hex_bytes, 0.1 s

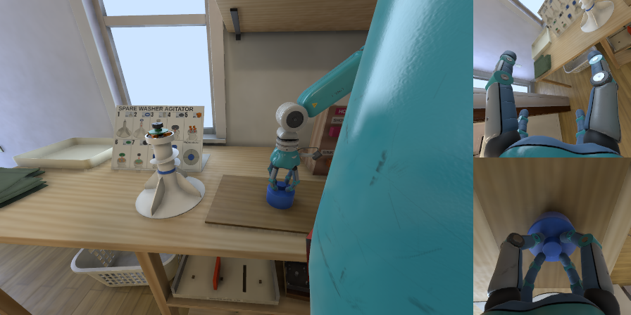R 143 296 417, 1 100 0, -79 1 -61, 37, tips 0 -25 123, 25 0 123, 0 26 123, -25 0 123. L -396 -89 -135, -29 48 83, 96 15 25, 126, tips 0 73 123, 73 0 123, 0 -73 123, -73 0 123. Base. Head -57 26. Camera 369, 0 43 90, 100 0 0

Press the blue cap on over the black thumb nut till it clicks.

800800800800800800B52800800800800800800800800800800800800800800800800800800000800800800800800800800800800800800800800800800800800
